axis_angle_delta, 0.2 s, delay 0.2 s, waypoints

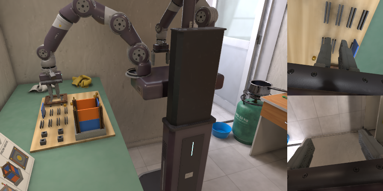R 344 -62 213, 0 0 -100, 0 100 0, 94. L 153 600 146, -1 -1 -100, -1 100 -1, 20. Base. Camera -858 496 563, 86 -31 -41, -34 -94 1

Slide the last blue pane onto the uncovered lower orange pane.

right position: 0.0 0.0 0.0
left position: 5.5 6.5 -4.0; rotation: 0.89 -0.46 -0.01 1.0
base: 0.0 0.0 0.0
